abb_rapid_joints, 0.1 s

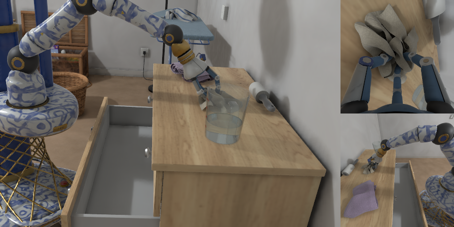R joints -42 41 -14 72 17 31 40, 650 403 350, 51 35 -79, 85 -36 39, 24, tips 0 -21 147, 18 10 146, -16 10 147. Torso joints 323. Camera 1305 -569 781, -60 69 -41, 73 68 7
MoveAbsJ [-42.3,40.9,-13.6,71.7,16.8,30.6,39.7], vmax, fine, tool0;
g_MoveTo 24.3;
Set_thumb [0.0,-21.1,146.7];
Set_index [17.5,10.4,146.5];
Set_middle [-16.3,9.6,146.6];
Set_torso [322.7];

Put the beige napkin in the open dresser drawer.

MoveAbsJ [-42.2,41.5,-13.6,70.8,16.9,30.8,39.8], vmax, fine, tool0;
g_MoveTo 15.6;
Set_thumb [0.0,-16.1,146.7];
Set_index [13.5,7.4,146.5];
Set_middle [-12.6,7.4,147.0];
